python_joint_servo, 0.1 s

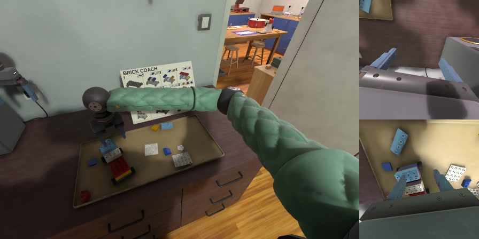R joints 76 13 -83 106 -103 98 68, 626 174 105, 0 0 -100, 40 -92 0, 71. L joints 80 66 -67 96 -93 104 -151, 775 520 261, 0 0 -100, 0 100 0, 110. Torso joints 640. Camera 146 -10 607, 73 -16 -66, -21 -98 1
right.servo_j([1.318, 0.225, -1.440, 1.849, -1.803, 1.703, 1.180])
right.gripper.move(0.071)
left.servo_j([1.398, 1.145, -1.174, 1.681, -1.624, 1.811, -2.627])
left.gripper.move(0.110)
torso.move(0.640)

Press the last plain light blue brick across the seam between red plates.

right.servo_j([1.316, 0.307, -1.424, 1.863, -1.798, 1.702, 1.198])
